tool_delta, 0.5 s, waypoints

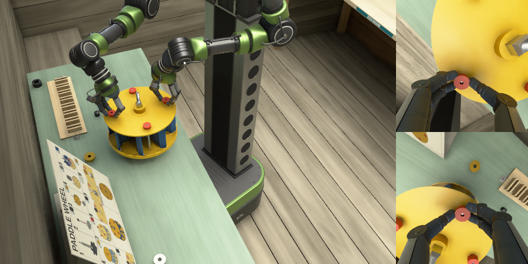R -310 1039 1122, -1 100 1, -86 -1 51, 19, tips 0 -19 145, 12 15 146, -12 17 146. L -123 1040 1193, 1 100 -1, -92 1 40, 19, tips 0 20 145, 12 -16 146, -12 -17 146. Base. Camera 1230, 0 71 70, 100 1 0

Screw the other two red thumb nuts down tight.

R500500501501500632485t500510497i500492497m500492498 L499500501498500626485t500490496i500508498m500508498 B500500500
